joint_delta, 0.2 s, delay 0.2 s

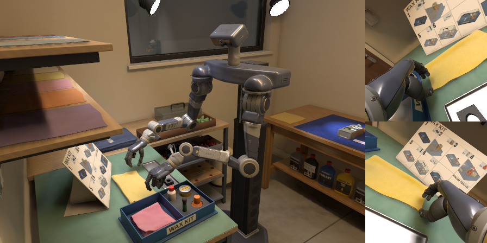R joints 81 28 -90 98 22 -45 16, 529 -233 852, 24 13 -96, 97 1 24, 33, tips 15 23 124, 24 71 126, 6 71 125, -10 40 66, -22 39 59. L joints 18 17 -54 92 -14 -57 40, 533 25 853, 24 -9 -97, -97 6 -24, 33, tips 15 -23 124, 24 -71 126, 6 -71 125, -10 -40 66, -21 -39 59. Torso joints 617. Base. Camera 955 988 1576, -49 -80 -35, -85 53 -3

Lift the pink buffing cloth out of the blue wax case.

R494513512516511481503504t500498500i500502500m500502500r500500500l501500499 L478508564535573477386504t500502500i500498499m500498500r500500500l500500500 B500500500
